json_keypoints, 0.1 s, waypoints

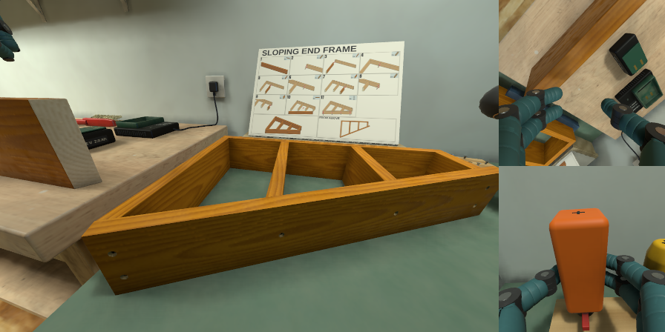R 498 -739 165, -23 -95 -20, -97 24 0, 35, tips 0 -26 144, 12 27 146, -12 27 146. L 481 353 290, 35 1 -94, 82 49 31, 44, tips 0 31 145, 12 -30 147, -12 -30 147. Base. Head 0 25. Camera 199 0 232, 91 0 -42, 0 -100 0
{"right": {"points": [525.5, -624.9, 188.8, 524.6, -745.7, 164.8, 470.9, -732.6, 164.7], "thumb": [0.0, -25.7, 144.4], "index": [11.5, 26.6, 146.2], "middle": [-11.5, 26.8, 146.4]}, "left": {"points": [439.7, 351.6, 403.0, 507.2, 368.5, 300.2, 455.4, 337.2, 280.7], "thumb": [0.0, 30.8, 145.3], "index": [11.5, -29.9, 146.6], "middle": [-11.5, -30.0, 146.7]}, "base": [0.0, 0.0, 0.000], "head": [0.000, 0.435]}

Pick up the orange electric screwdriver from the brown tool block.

{"right": {"points": [525.6, -623.9, 202.7, 517.7, -743.0, 178.8, 477.8, -733.3, 178.7], "thumb": [0.0, 8.1, 127.8], "index": [11.5, -1.5, 135.8], "middle": [-11.5, -1.4, 136.0]}, "left": {"points": [439.8, 353.2, 403.1, 507.0, 368.7, 299.9, 455.1, 337.7, 280.9], "thumb": [0.0, 30.9, 145.3], "index": [11.5, -30.0, 146.5], "middle": [-11.5, -29.6, 146.6]}, "base": [-0.1, -0.2, 0.000], "head": [-0.001, 0.429]}
